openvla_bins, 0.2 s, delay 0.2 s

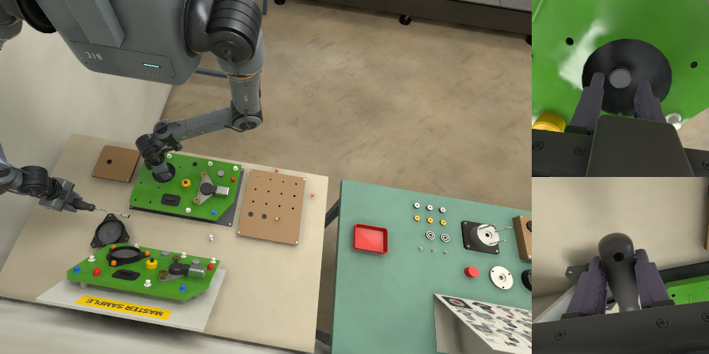R -666 93 1002, -5 40 92, 20 -89 40, 33. L -408 -19 1171, -5 40 91, -35 -86 36, 36. Base. Camera 1135, 5 -40 -92

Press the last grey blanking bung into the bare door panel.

128 128 128 128 128 128 3 127 130 133 128 128 128 98 128 128 128
